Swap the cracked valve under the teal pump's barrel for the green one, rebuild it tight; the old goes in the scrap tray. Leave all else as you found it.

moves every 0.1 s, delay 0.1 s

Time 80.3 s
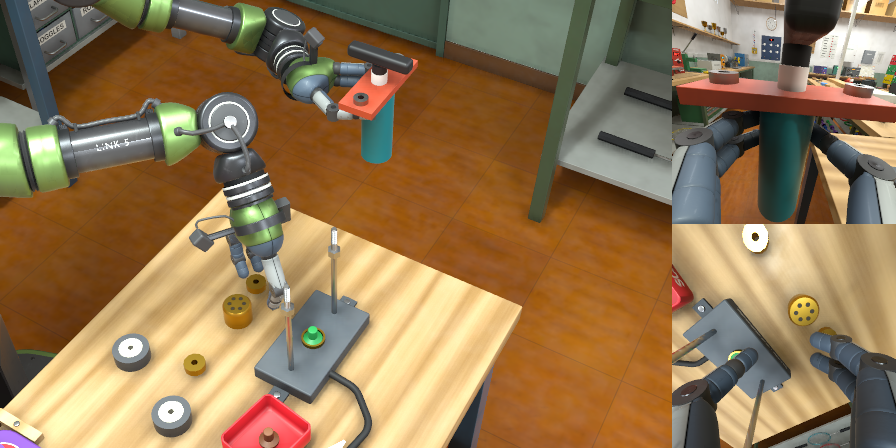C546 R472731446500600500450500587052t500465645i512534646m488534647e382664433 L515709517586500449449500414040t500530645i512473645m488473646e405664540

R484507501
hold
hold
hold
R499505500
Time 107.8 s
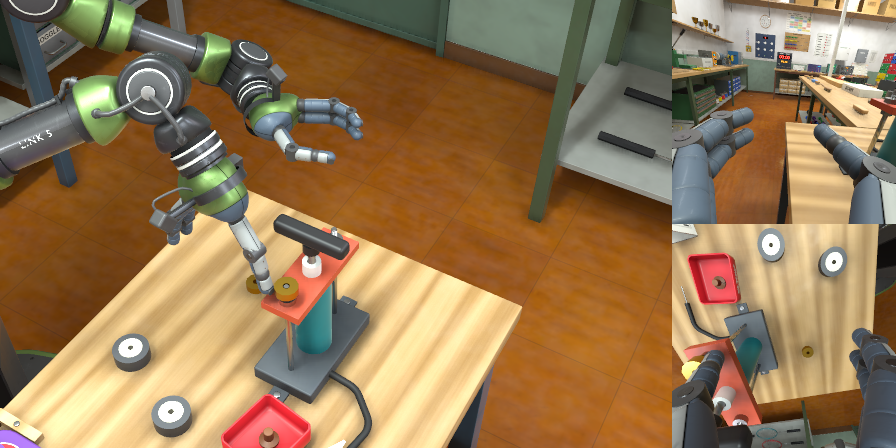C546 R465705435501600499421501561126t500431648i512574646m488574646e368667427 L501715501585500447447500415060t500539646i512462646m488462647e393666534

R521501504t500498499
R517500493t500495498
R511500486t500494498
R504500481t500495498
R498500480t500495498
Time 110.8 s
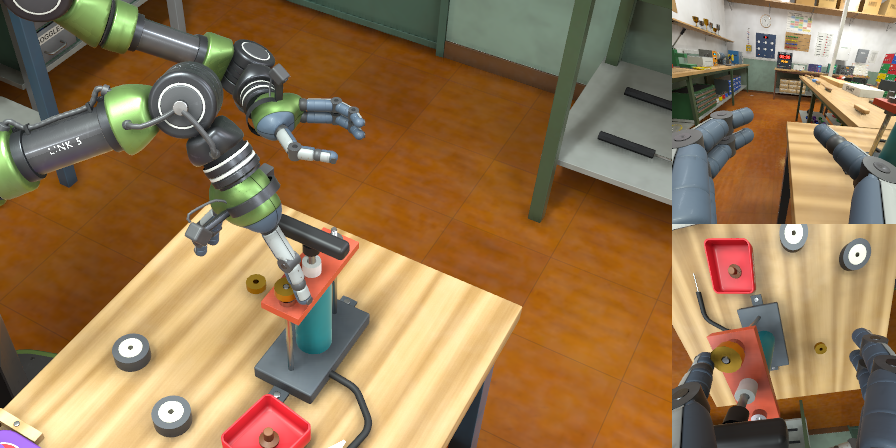C546 R473706430500600500419500558126t500421644i512574646m488574646e375666427 L502716501585500447447499415060t500539646i512462646m488462647e393666534

R478499498t500508504
R479499506t500510504
R482499514t500512505
R489499521t500513505
R498499524t500511504
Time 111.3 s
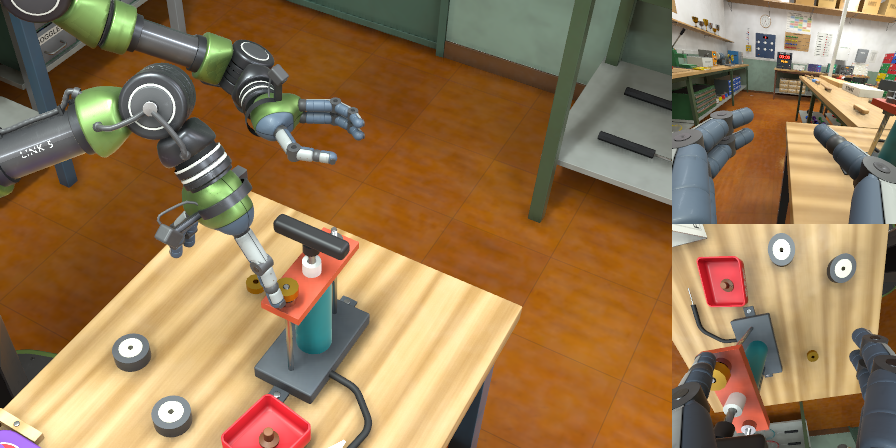C546 R465705430500600500420500560126t500424645i512574646m488574646e368667426 L501715501585500447447499415060t500539646i512462646m488462647e393666534

R508500523
R515501519t500502501
R518500510t500495498
R517500501t500493498
R515499492
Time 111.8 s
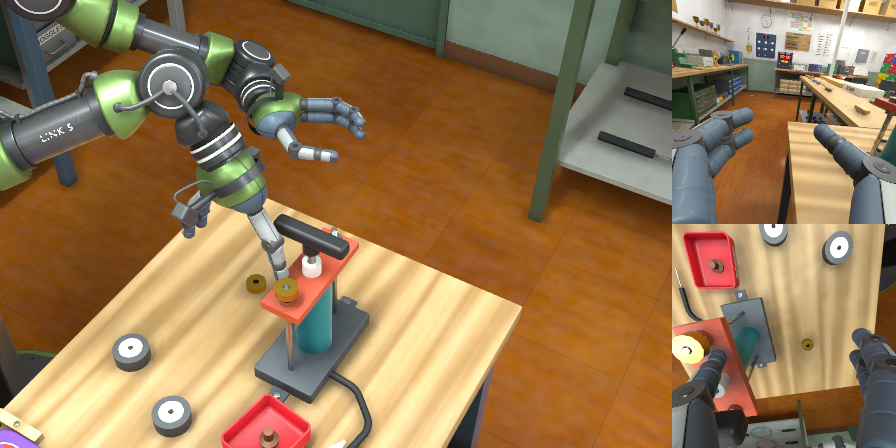C546 R470706438500600500419500558126t500430647i512574646m488574646e372666428 L502716502585500447447499415060t500539646i512462646m488462647e393666535

R512500486t500495498
R506500482t500496498
R500500479
R492500479t500496498
R485500482t500499500
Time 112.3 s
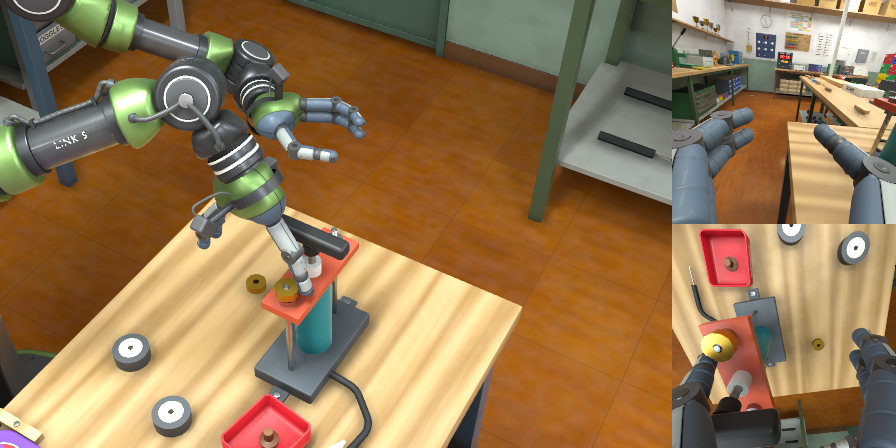C546 R474706433500600500418500557126t500423644i512574646m488574646e376665428 L502716502585500447447499415060t500539646i512462646m488462647e393666534

R479500489t500501501
R477499497t500504502
R478500506t500507503
R483500513t500509504
R490500520t500511505
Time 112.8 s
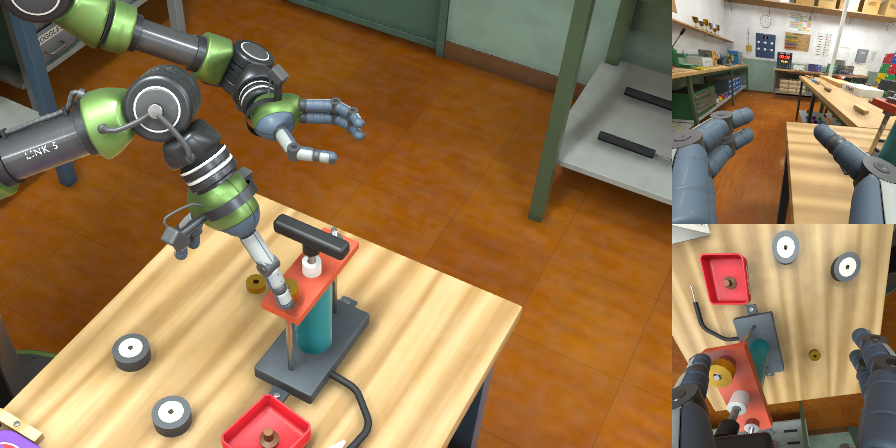C546 R467706429500600500419500559126t500417642i512574646m488574646e369667426 L501715501585500447447499415060t500539646i512462646m488462647e393666534

R497499524t500512505
R507499524t500510504
R515499523t500508503
R522501515
R521501504t500498500
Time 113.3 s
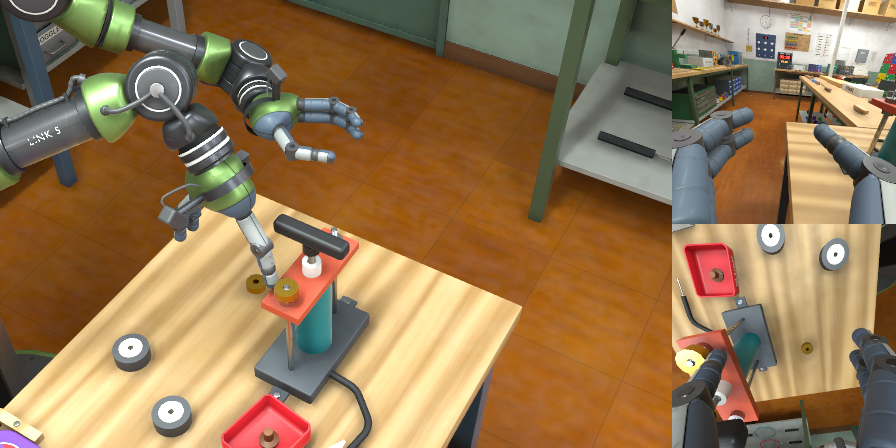C546 R467706437500600499420501560125t500432648i512574646m488574646e370666427 L501715501585500448448499415060t500539646i512462646m488462647e393666534

R517501493t500496499
R511500486t500494498
R504500482t500495498
R499499480t500494497
R496500484
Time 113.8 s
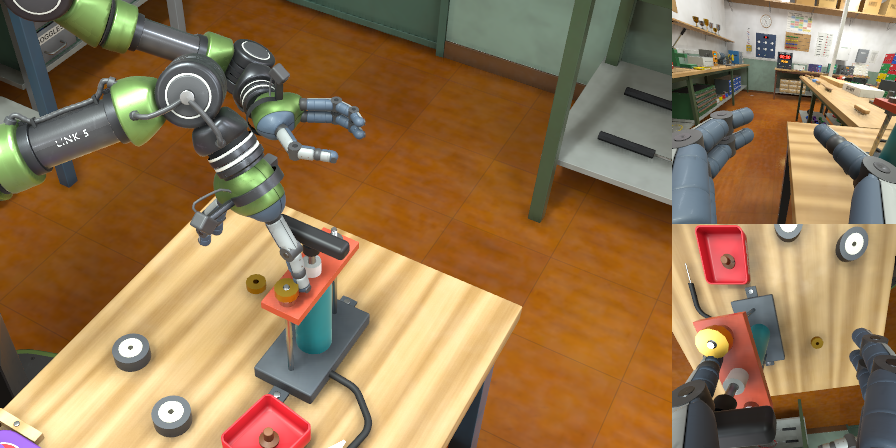C546 R475706435500600500418500557126t500426646i512574646m488574646e376665428 L501715502585500447447499415060t500539646i512462646m488462647e393667535

R496500490t500499499
Rt500501501
Rt500502501
Rt500503502
Rt500504502
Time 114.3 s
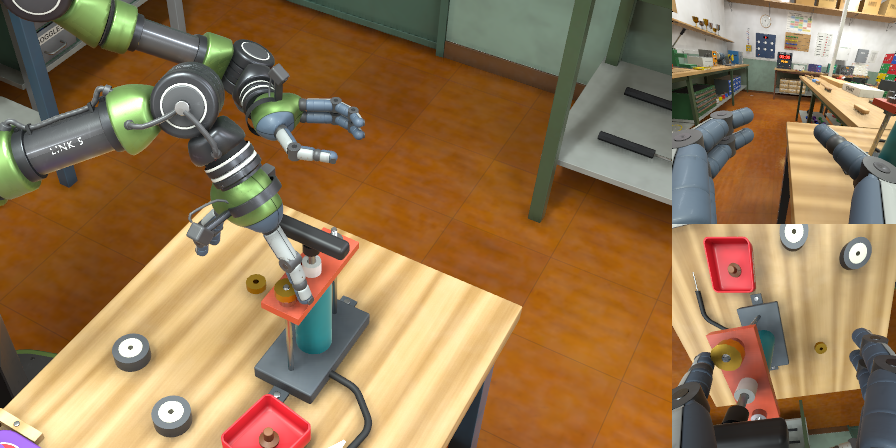C546 R474706431500600500419500558126t500421644i512574646m488574646e375666427 L501715501585500447447499415060t500539646i512462646m488462647e393666534

R496500498t500505502
R494500496
R493500495t500506502
R492500496t500506503
R491500496t500507503
R490500497t500508504
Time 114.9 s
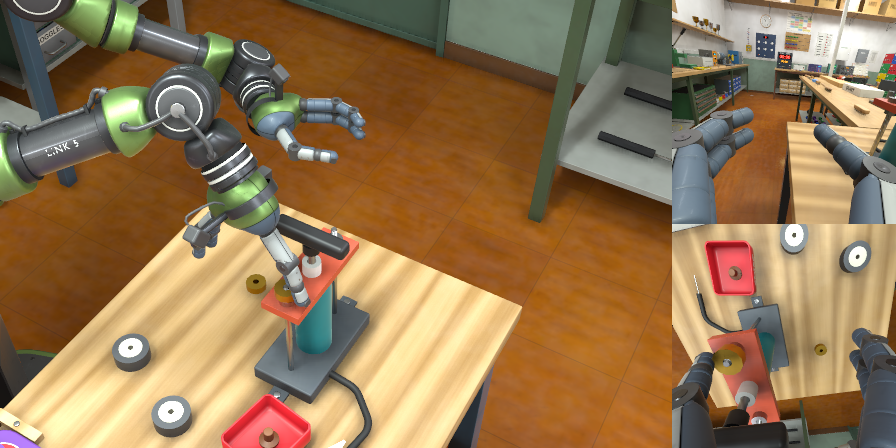C546 R473706430500600500418500558126t500422644i512574646m488574646e374666427 L502715501585500447447499415060t500539646i512462646m488462647e393666534

R490500498t500509504
R490500499t500510504
R490500501t500511504
R490500502t500512505
R491500504
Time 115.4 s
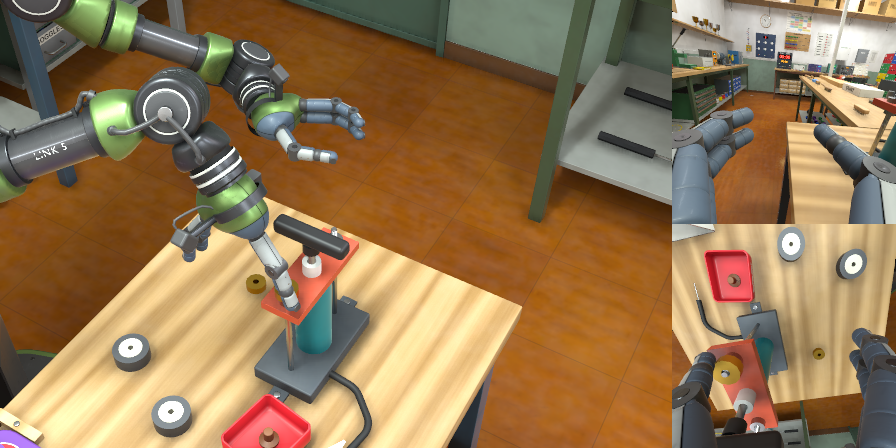C546 R470706428500600500419501559126t500422644i512574646m488574646e371666426 L501715501585500447447499415060t500539646i512462646m488462647e393666534

R492500505t500511505
R493500507t500510504
R494499508
R495499508
R496499508t500502500
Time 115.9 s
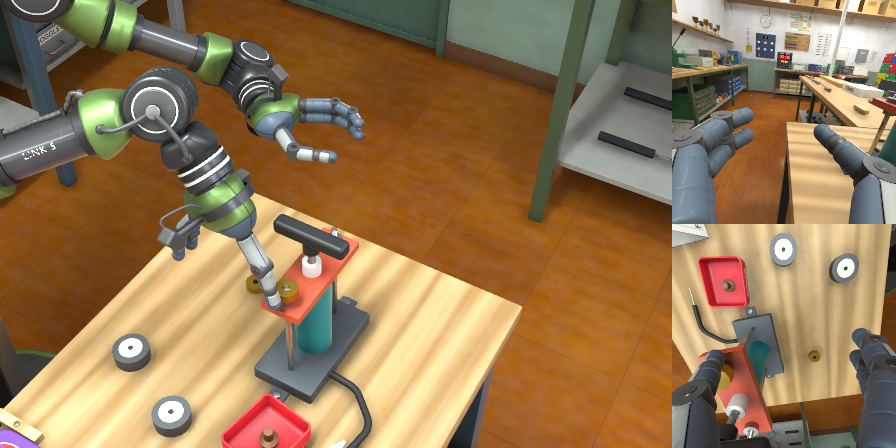C546 R466706429500600500420500559126t500431648i512574646m488574646e368667426 L501715501585500447447499415060t500539646i512462646m488462647e393666534

R496499508t500500499
R497499509t500498499
R498499509t500497499
R499499509t500495499
R501498509t500494498
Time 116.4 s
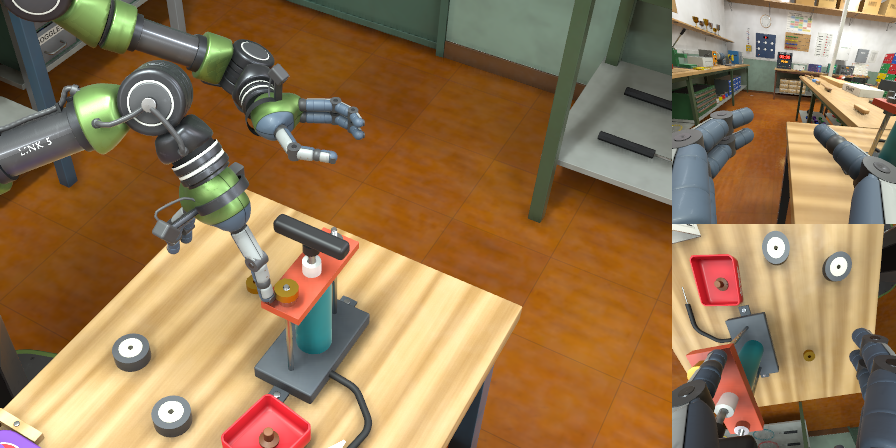C546 R465706432500600500420500559126t500431648i512574646m488574646e367667426 L501715501585500447447499415060t500539646i512462646m488462647e393666534

R502498509t500494497
R503498508t500493497
R504498507t500492497
R504498506t500492497
R505498506t500492496
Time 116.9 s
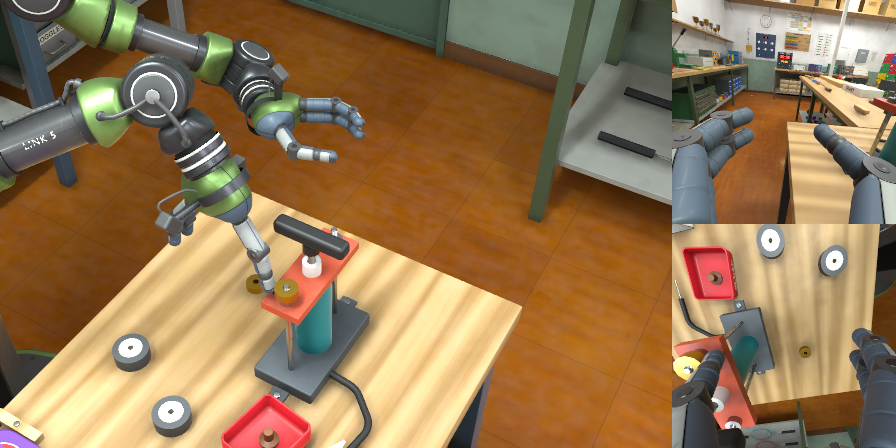C546 R465706435499600500419499559126t500429647i512574646m488574646e368667427 L501715501585500447447499415060t500539646i512462646m488462647e393666534

R506498505t500491496
R507499504t500491496
R507499503t500490496
R508499502
R509499501t500489495
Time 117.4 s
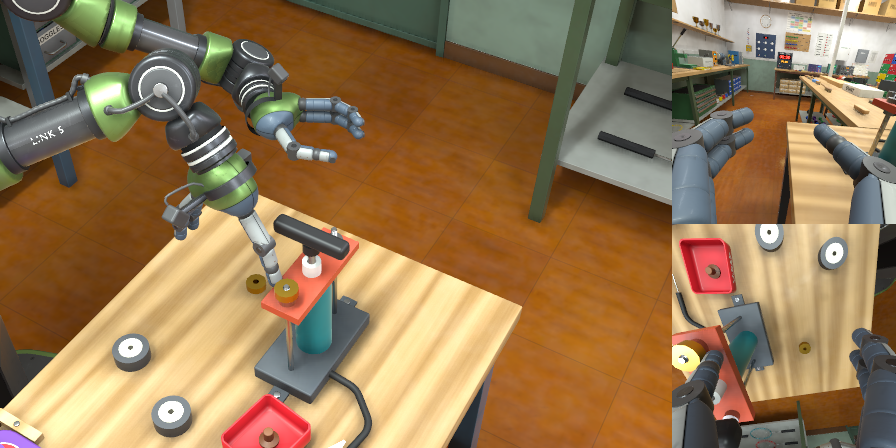C546 R467706438499600500419500559126t500428647i512574646m488574646e370666428 L501715501585500447447499415060t500539646i512462646m488462647e393666534

R509499500
R509499498t500488494
R508499497t500488494
R508498496t500488494
R507499494t500489495
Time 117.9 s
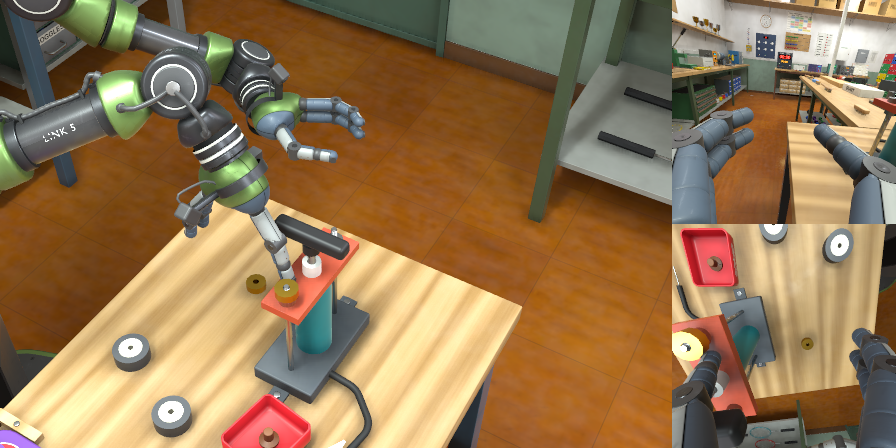C546 R470706439499600500419500558126t500426646i512574646m488574646e373666428 L501715501585500447447499415060t500539646i512462646m488462647e393666534

R506499494
R504499494t500498499
R503499495t500502501
R503499495t500507503
R503500494t500508504
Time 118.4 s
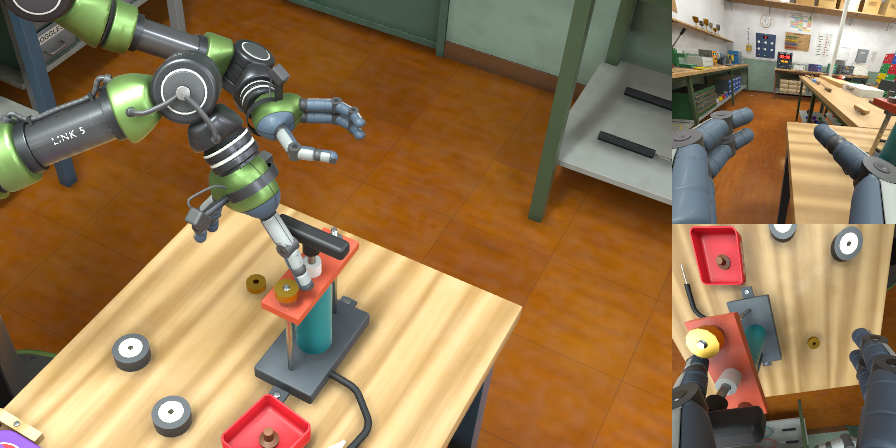C546 R473706437500600500419500558126t500416641i512574646m488574646e375666428 L501715501585500447447499415060t500539646i512462646m488462647e393666534

R502500493t500508504
R501500493t500507503
R499500492t500506502
R498500492t500505502
R496500491
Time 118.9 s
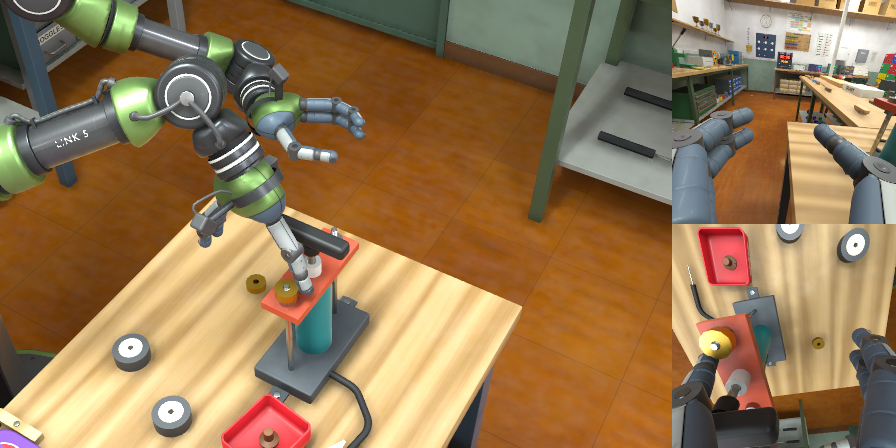C546 R475706434500600500418500558126t500425645i512574646m488574646e376665428 L502716501585500447447499415060t500539646i512462646m488462647e393666534

R495500492
R494500492
R493501492
R492501492
R491501493t500505502
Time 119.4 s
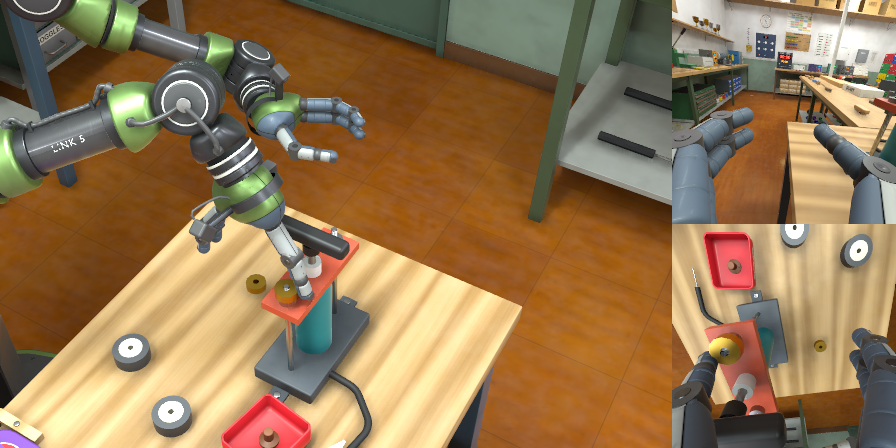C546 R474706432501600500418501557126t500424645i512574646m488574646e375666427 L502716501585500447447499415060t500539646i512462646m488462647e393666534

R491501494
R490501495t500507503
R490501497
R490500498t500509503
R490500500t500509504
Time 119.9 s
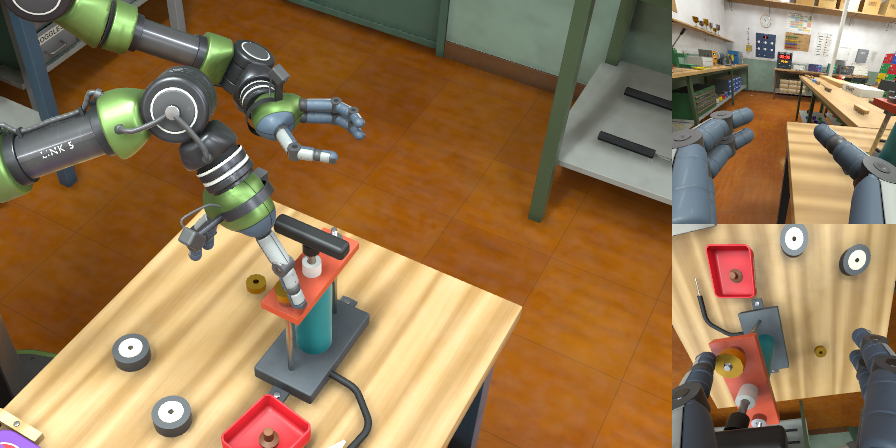C546 R472706429501600500418501558126t500422644i512574646m488574646e373666427 L501715501585500447447499415060t500539646i512462646m488462647e393666534

R489501501t500510504
R489501502
Rt500511505
Rt500512505
Rt500512505
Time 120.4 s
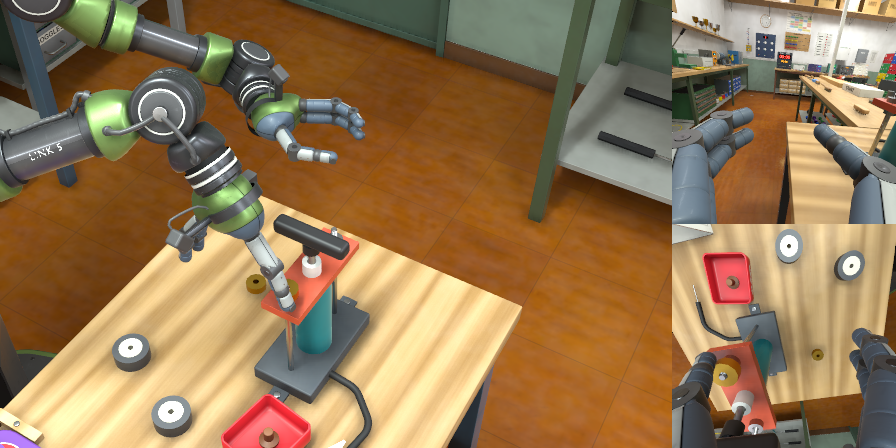C546 R469706428501600500419501559126t500422644i512574646m488574646e370666426 L501715501585500447447499415060t500539646i512462646m488462647e393666534

Rt500513505
hold
R497500502t500513505
R499501496
R502501490t500513504
R503501491
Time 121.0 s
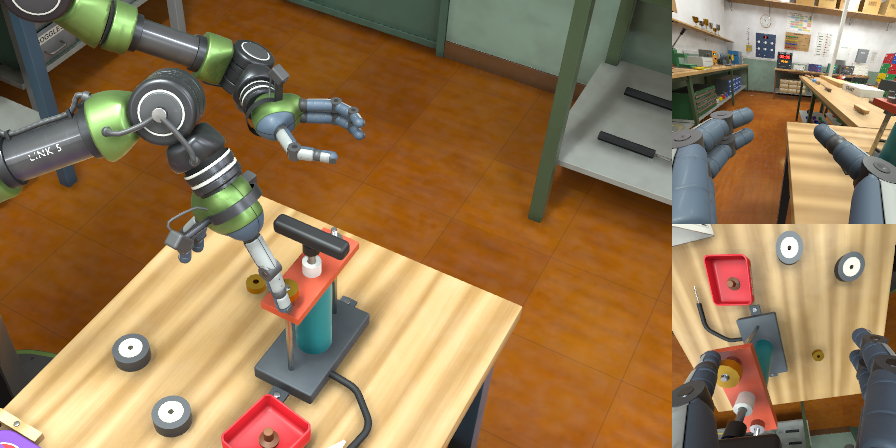C546 R469706427500600500419500559126t500429647i512574646m488574646e370666426 L501715501585500447447499415060t500539646i512462646m488462647e393666534

R507500494500497500500t500504501
R520499494500485500500t500493497
R535499492500472500500t500490497
R540498492500468500500t500489496
R535498493500472499500t500494498
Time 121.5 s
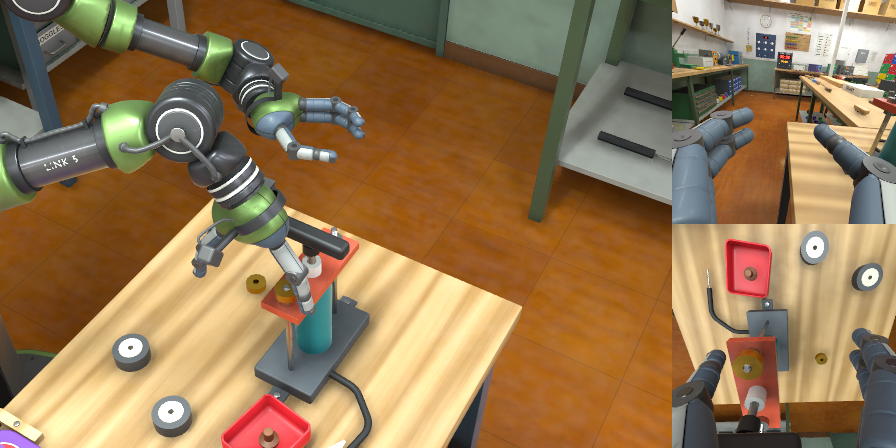C546 R477706424499600500409500541126t500429647i512574646m488574646e375666426 L501715501585500447447499415060t500539646i512462646m488462647e393666534

R521498496500483499500
R509499498
hold
hold
hold
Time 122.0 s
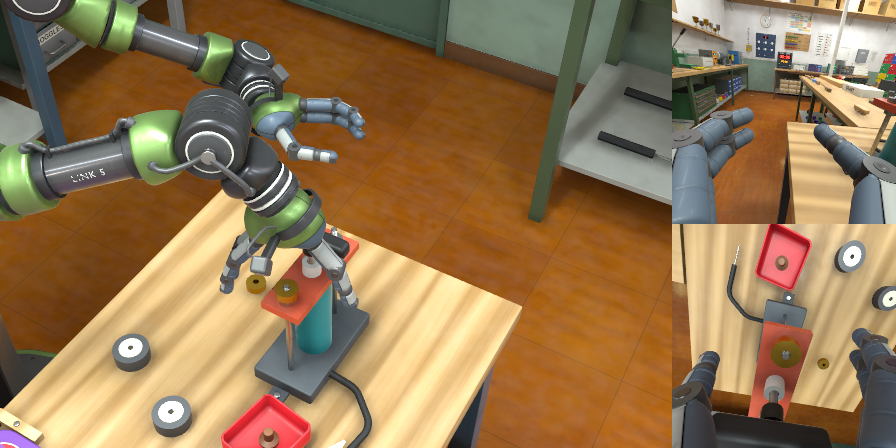C546 R485706422500600500402500522126t500425645i512574646m488574646e382664425 L501715501585500447447499415060t500539646i512462646m488462647e393667534

hold
hold
Rt500509500i500491500m500491500
Rt500512500i500487500m500487500
Rt500512500i500488500m500488500
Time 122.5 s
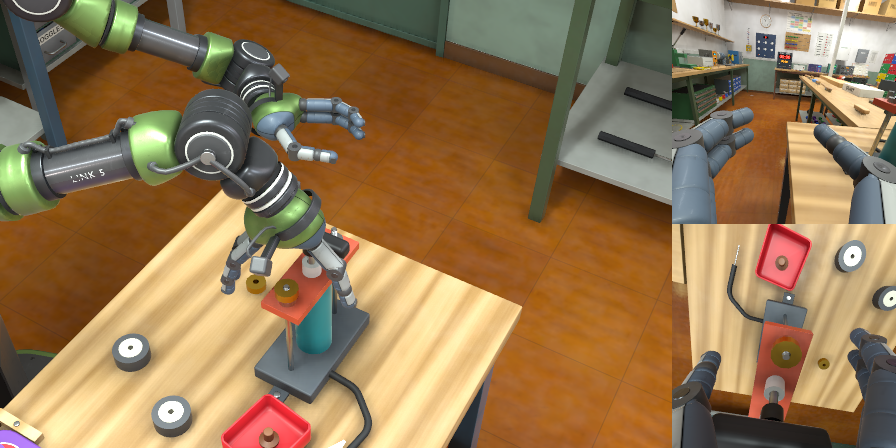C546 R485706422500600500402500522123t500429646i512569647m488569647e382664425 L502715501585500447447499415060t500539646i512462646m488462647e393666534

Rt500511500i500489500m500489500
Rt500511500i500488500m500488500
Rt500511500i500488500m500488500
Rt500511500i500488500m500488500
Rt500511500i500488500m500488500
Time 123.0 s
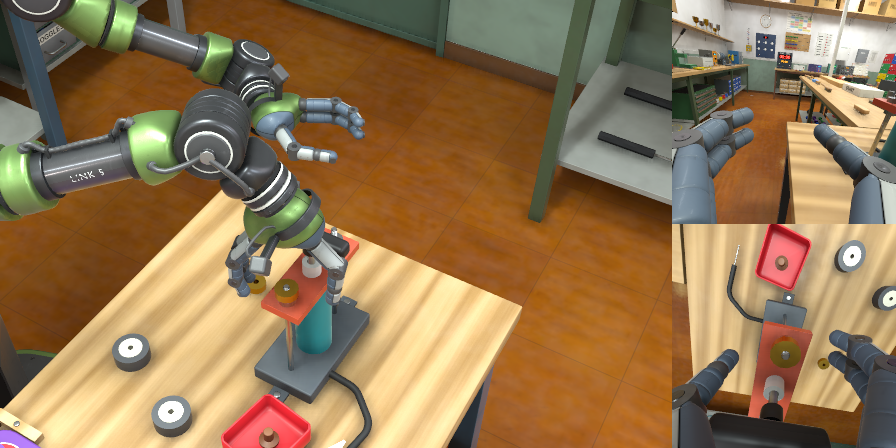C546 R485706422500600500402500522087t500447646i512551647m488551647e382664425 L501715501585500447447499415060t500539646i512462646m488462647e393666534

Rt500511500i500488500m500488500
Rt500511500i500488500m500488500
Rt500511500i500488500m500488500
Rt500512500i500488500m500488500
Rt500512500i500488500m500488500
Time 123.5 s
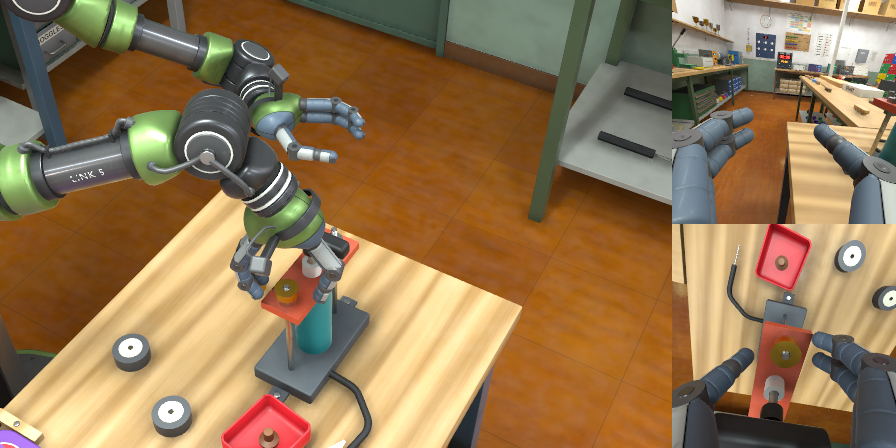C546 R485706422500600500402500522054t500463646i512534647m488534647e382664425 L501715501585500447447499415060t500539646i512462646m488462647e393666534

Rt500512500i500488500m500488500
Rt500513500i500488500m500488500
Rt500507500i500496500m500496500
Rt500513496i500490497m500490497
Rt500525488i500479492m500481492
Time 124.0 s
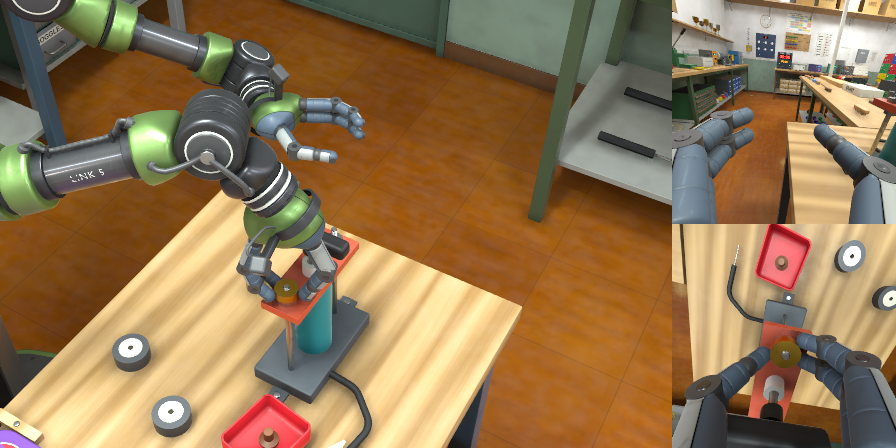C546 R485706422500600500402500522025t500478646i512521647m488520647e382664425 L501715501585500447447499415060t500539646i512462646m488462647e393666534

Rt500528485i500476490m500478491
Rt500526486m500481492
Ri500476490m500481492
Rt500526486i500475489m500480491
R498498500500504500500
R498498500500512500500t500529484i500473487m500478490
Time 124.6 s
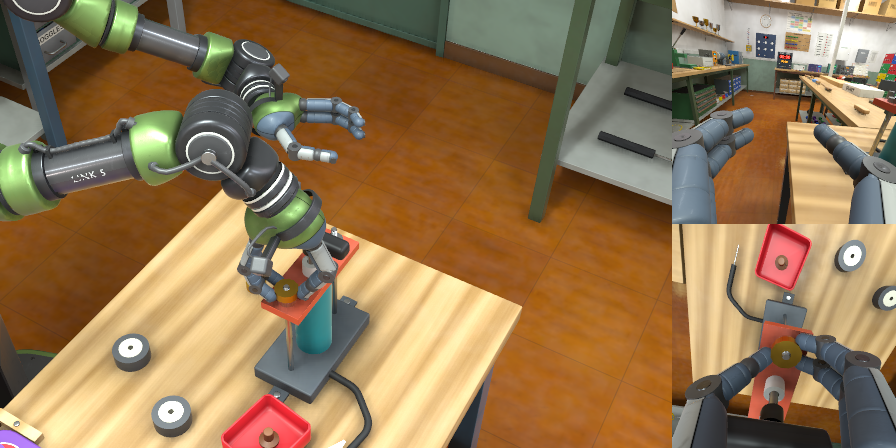C546 R485706423500600500402500522019t500482644i512520646m488516645e382664425 L501715501585500447447499415060t500539646i512462646m488462647e393667534

R498498500500519499500t500532481i500470486m500475488
R498498500500523499500t500536477i500467483m500472486
R498498500500524499500t500537475i500466482m500470484
R498498501500525500500
R498498501500525500500
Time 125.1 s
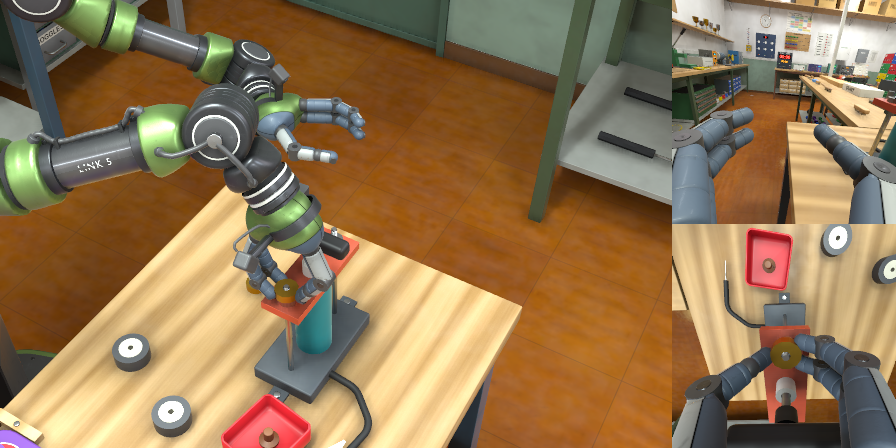C546 R485706422500600500413500549018t500482643i512518646m488516645e384664426 L502715501585500447447499415060t500539646i512462646m488462647e392667534

R498498501500525500500
R498498501500522499500
R498498501500517499500
R498498501500512499500
R498498501500510500500
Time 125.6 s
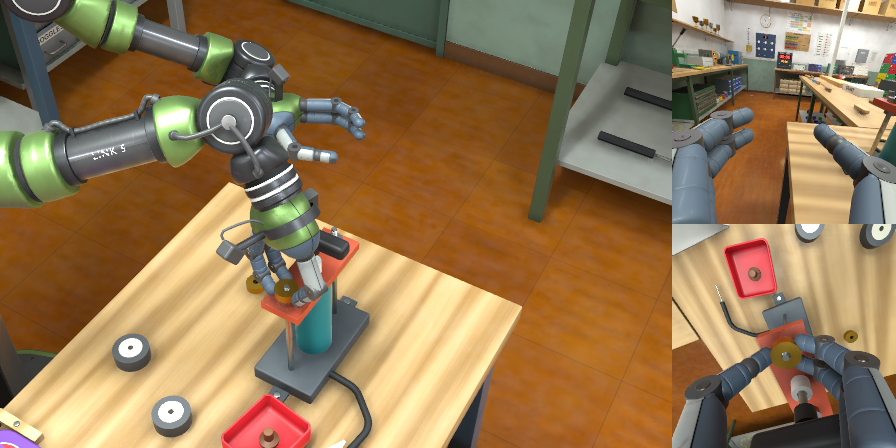C546 R485706422500600500432500573018t500482643i512518646m488516645e387663427 L501715501585500447447499415060t500539646i512462646m488462647e392667534

R498498502500509500500
R499498502500509500500
R499498502500508500500
hold
R499499500500500500500
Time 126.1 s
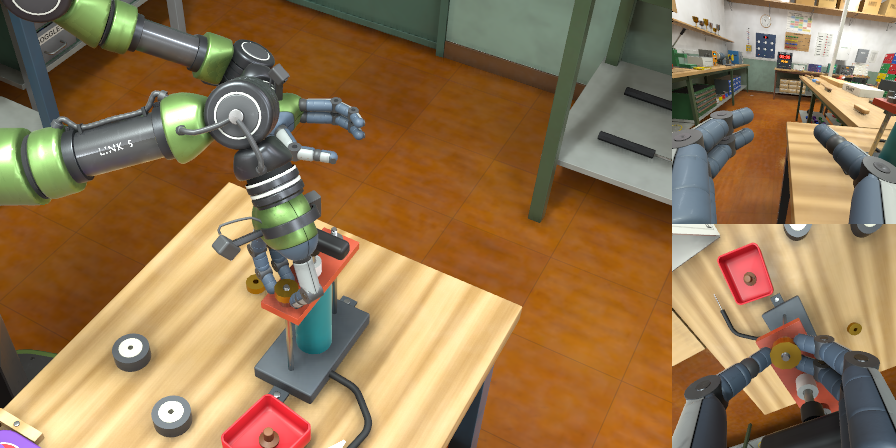C546 R485706422500600500441500581018t500482643i512518646m488517645e389662428 L501715501585500447447499415060t500539646i512462646m488462647e392667534

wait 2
Rt500536477m500469484
hold
Rt500535479i500469484m500471485
Rt500518492i500484494m500485494
R499500501t500499500i500500501m500500501
Rt500498500i500501500m500501500
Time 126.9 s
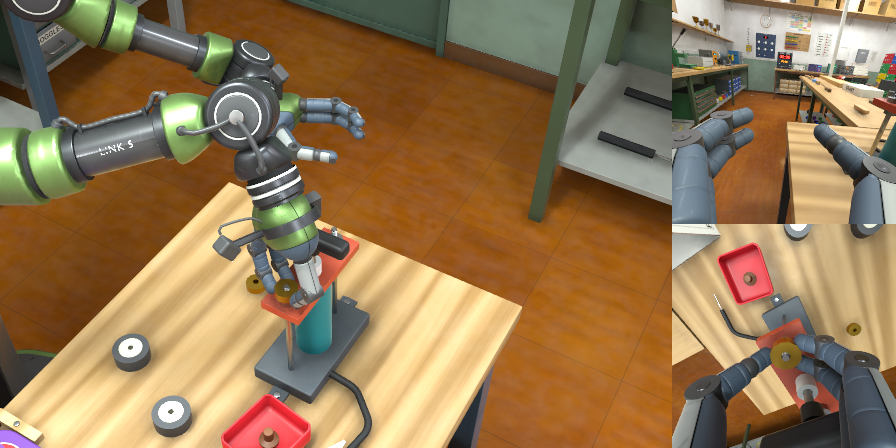C546 R485706422499600500440499580019t500481643i512518646m488517645e389662427 L501715501585500447447499415060t500539646i512462646m488462647e393666534

R499499501t500498500i500503500m500503500
R499495500t500498500i500503500m500504500
R498489500t500493501i500508500m500509501
R490480496t500491501i500508500
R476473490500499500500t500493501m500507500
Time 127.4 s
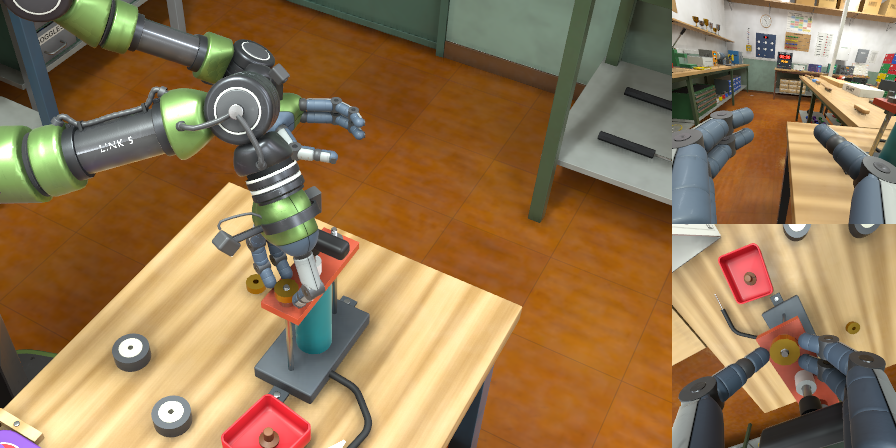C546 R485704422500600500440500580031t500475644i512524646m488523646e389662428 L502715501585500447447499415060t500539646i512462646m488462647e393666534

R461473487500498500500t500497501i500503500m500504500
R453477490500496500500t500499501
R453492502500495500500
R459508517500494500500
R470527533500492500500
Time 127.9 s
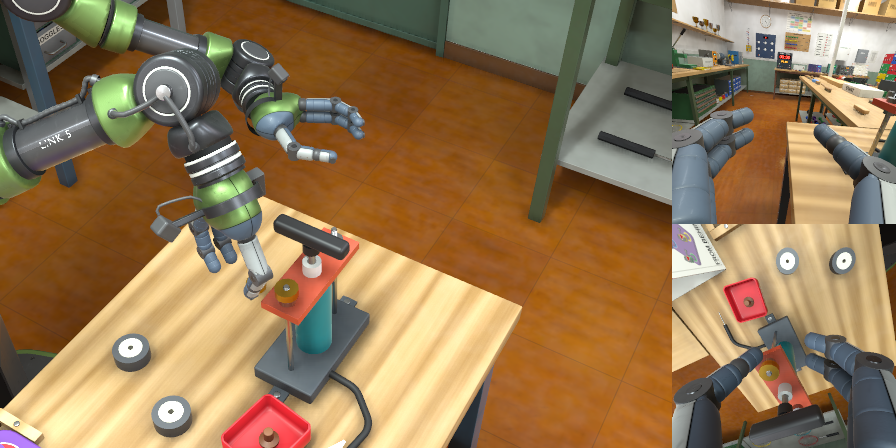C546 R468696420500600500436500577041t500470646i512529646m488528646e377665426 L501715501585500447447499415060t500539646i512462646m488462647e393666534

R483540546500491500500
R495550553500489500500
R503554555500489500500
R508555554500489500500
R512554553500490500500
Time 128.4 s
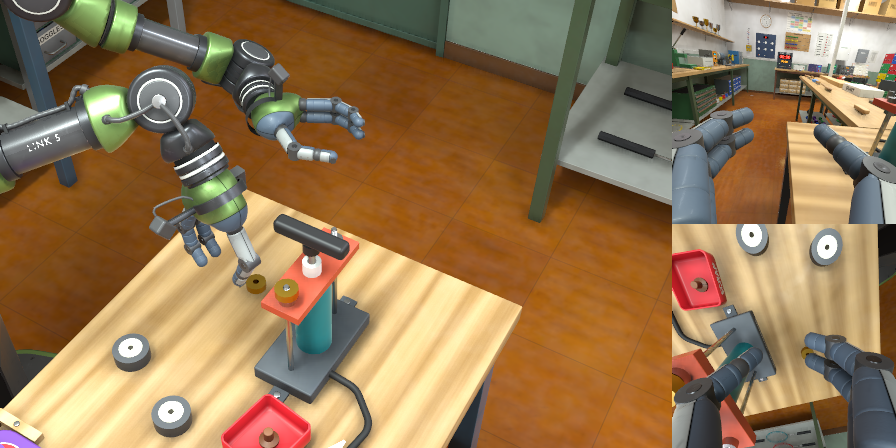C546 R464715440500600499426501567042t500470646i512529646m488528646e368667427 L501715501585500447447499415060t500539646i512462646m488462647e393666534

R514551549501492500500
R514547544501494499500
R512537534501496499500
R508526524
R504515513
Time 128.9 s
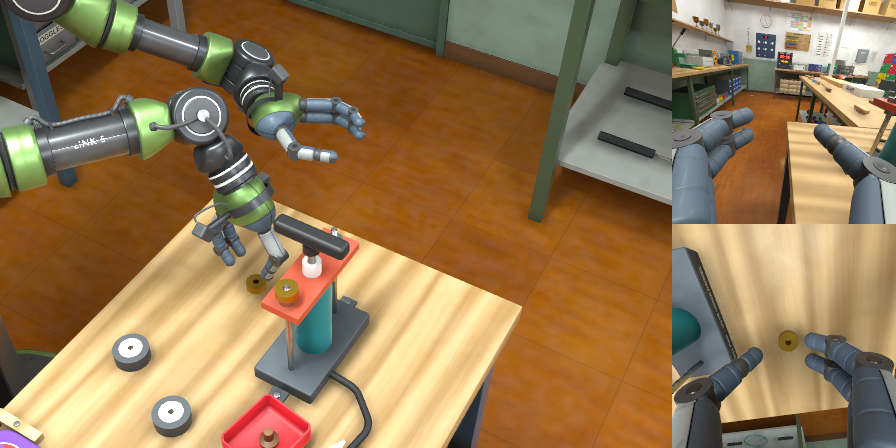C546 R470736460500600499419501559042t500470646i512529646m488528646e377665434 L502715501585500447447499415060t500539646i512462646m488462647e393666534

hold
hold
hold
hold
hold
hold
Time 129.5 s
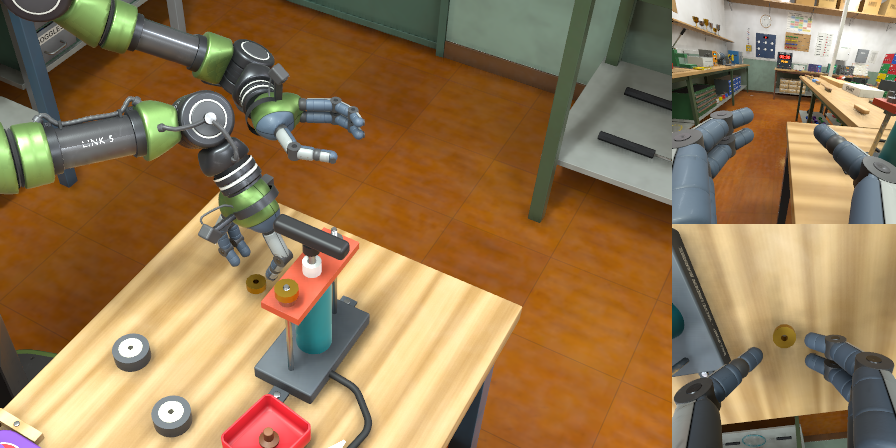C546 R470738462500600500419501559042t500470646i512529646m488528646e380664435 L501715501585500447447499415060t500539646i512462646m488462647e393666534

R499504499
R499510499
R499518499
R499523499
R499522499
R499518499
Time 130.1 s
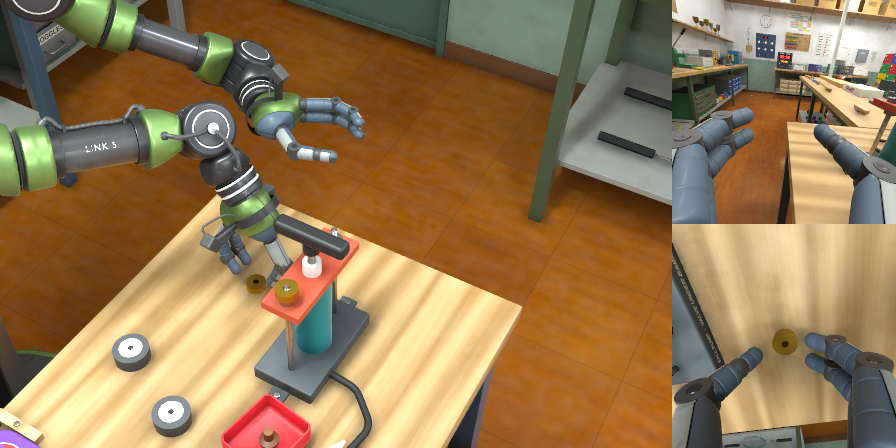C546 R471744462500600500419501559042t500470646i512529646m488528646e381664436 L501715501585500447447499415060t500539646i512462646m488462647e393666534

R499510499
hold
hold
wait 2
Rt500504500i500496500m500497500
Rt500512500i500489500m500489500
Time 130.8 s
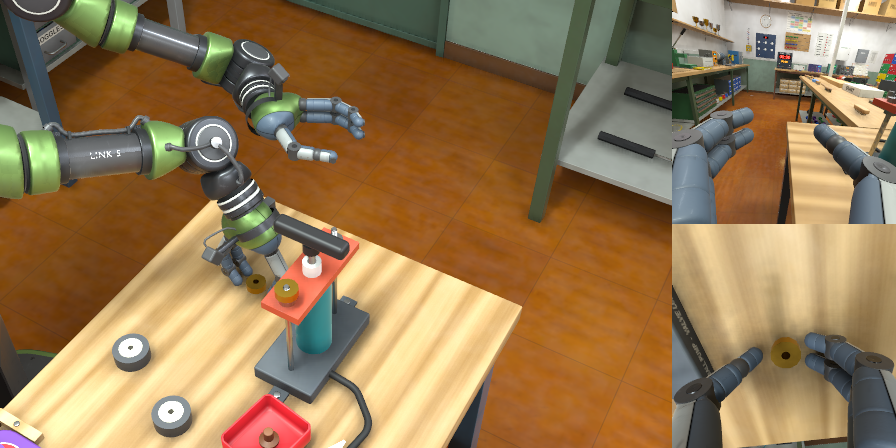C546 R471749462500600500419501559041t500470646i512529646m488528646e383663437 L501715501585500447447499415060t500539646i512462646m488462647e393666534

Rt500512500i500489500
Rt500505500i500496500m500496500
Rt500505498i500496499m500497499
Rt500510496i500493498m500494498
Rt500516493i500488496m500489496
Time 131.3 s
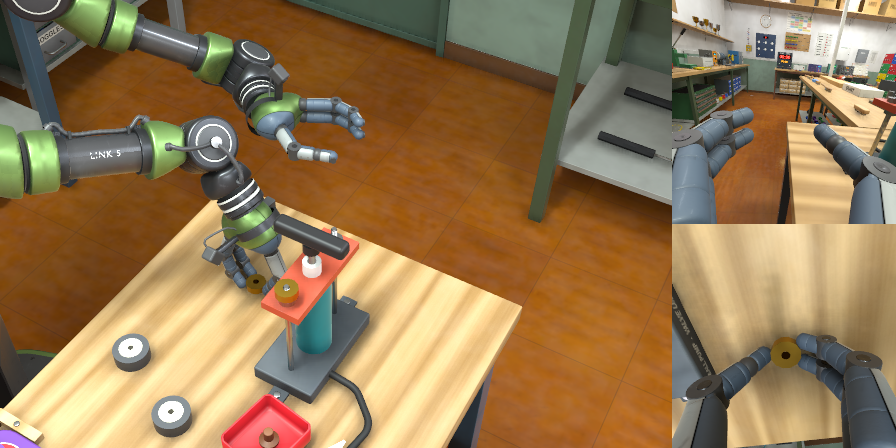C546 R471749462500600500419501559023t500480645i512520646m488520646e383663437 L501715501585500447447499415060t500539646i512462646m488462647e393666534

Ri500488496
Rt500513495i500487495m500488496
R499493500
R499486500
R498474500i500487496
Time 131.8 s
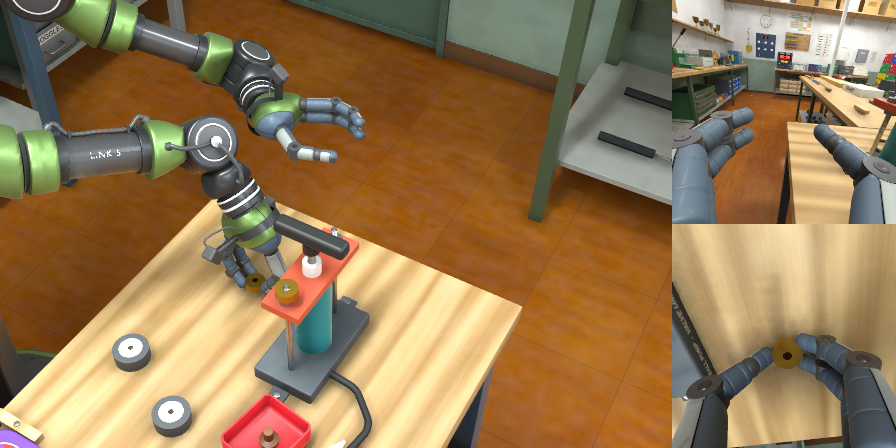C546 R471748462500600500419501559020t500482644i512520646m488519646e383663437 L501715501585500447447499415060t500539646i512462646m488462647e393666534

R498463500
R499448500
R501437500
R505430497
R510428494
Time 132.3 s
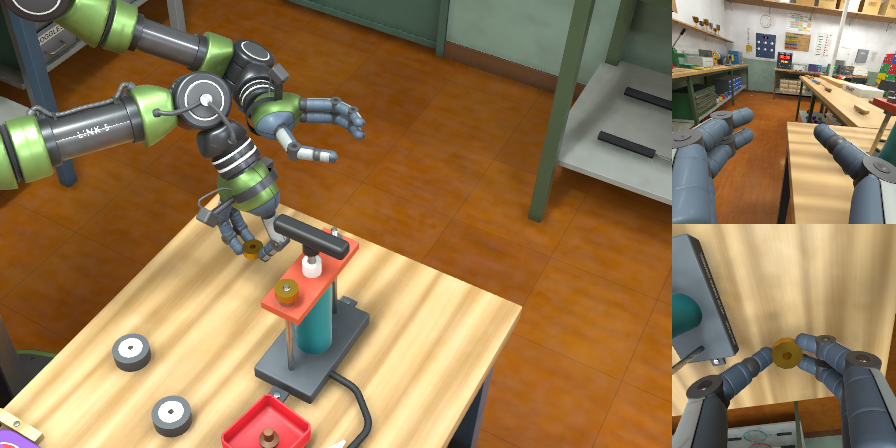C546 R471728462501600500419501559020t500482644i512520646m488519646e379664435 L501715501585500447447499415060t500539646i512462646m488462647e393666534

R520430489
R530436484
R542448476
R549462471
R550480470
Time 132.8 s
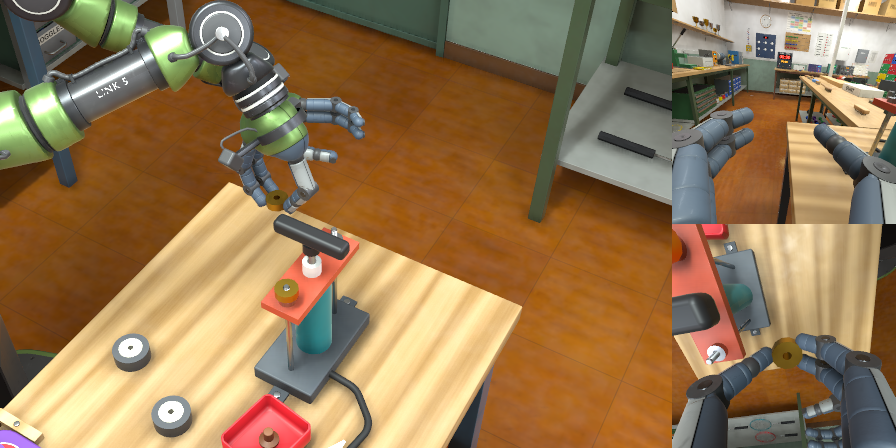C546 R483700456501600500419500559020t500482644i512520646m488519646e387662436 L501715501585500447447499415060t500539646i512462646m488462647e393666534

R545494473
R532504480
R518508488
R506506494
R501503498
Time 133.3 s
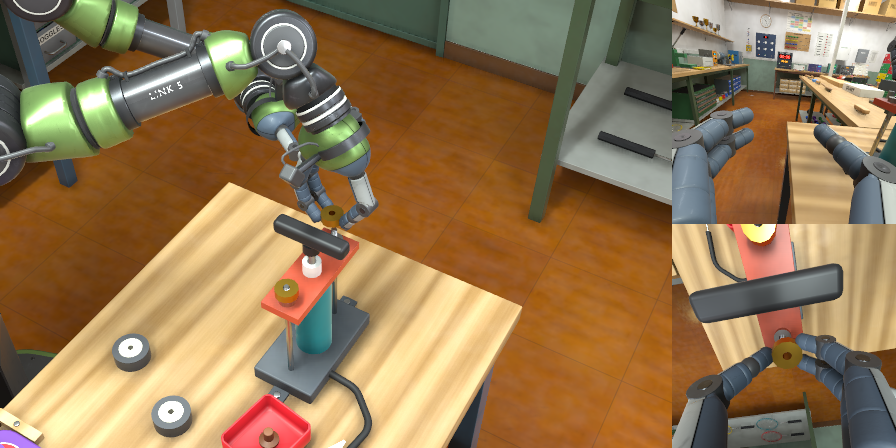C546 R499699446500600500419500559020t500482644i512520646m488519646e401656436 L502716501585500447447499415060t500539646i512462646m488462647e393667534

hold
Rt500512496
hold
hold
R499501499
